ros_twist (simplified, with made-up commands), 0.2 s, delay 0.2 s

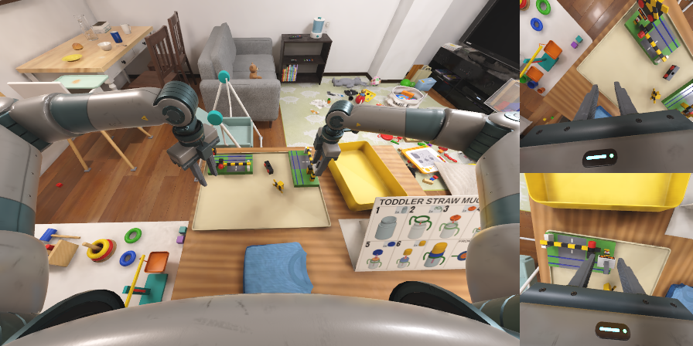R 588 -256 122, 1 1 -100, -100 -1 -1, 54. L 463 158 240, 0 0 -100, 81 -58 0, 39. Camera 130 -2 698, 60 -1 -80, -2 -100 0

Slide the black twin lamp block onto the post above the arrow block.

right_twist: {linear: {x: 0.005, y: 0.012, z: 0.107}, angular: {x: 0.00, y: 0.01, z: 0.02}}
right_gripper: {position: 0.057}
left_twist: {linear: {x: 0.000, y: 0.000, z: 0.000}, angular: {x: 0.00, y: 0.00, z: 0.00}}
left_gripper: {position: 0.039}
